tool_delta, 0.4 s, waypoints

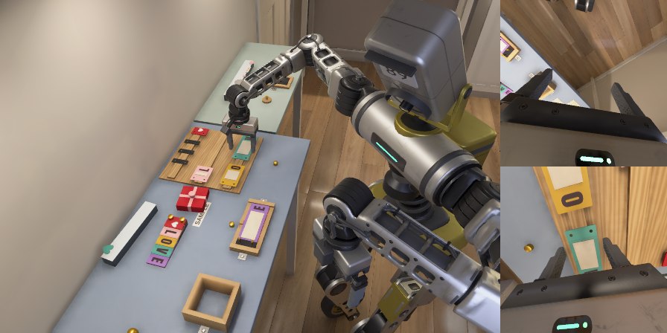R -73 907 1063, 0 100 -1, -96 0 29, 70. L 128 684 416, 0 100 0, 40 0 -92, 110. Base. Camera 952, -3 68 73, 100 5 0

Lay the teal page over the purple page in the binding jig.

R500500518500500500500 L500500500 B500500500
